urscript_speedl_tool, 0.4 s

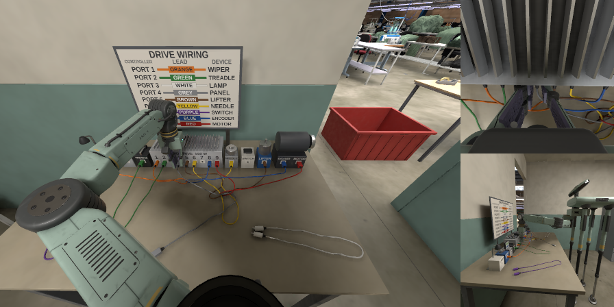R -229 485 521, 0 100 1, 100 0 0, 15. Base. Head 0 40. Camera 543, 0 64 77, 100 0 0

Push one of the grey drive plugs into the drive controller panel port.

speedl(in_tool([-0.023, 0.000, 0.002, -0.01, -0.09, 0.00]), a=5)
rq_move(255)
set_base([0.002, 0.000, -0.001])
set_head([0.00, 0.00])
